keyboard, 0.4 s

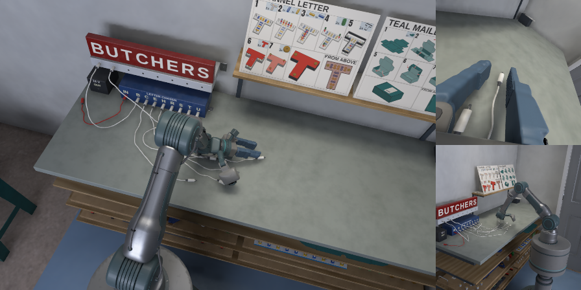R 242 1206 797, 93 37 9, 16 -18 -97, 34. Base. Camera 1255, 6 82 57, 100 -7 0

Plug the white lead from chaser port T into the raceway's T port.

> d1 f2 s1
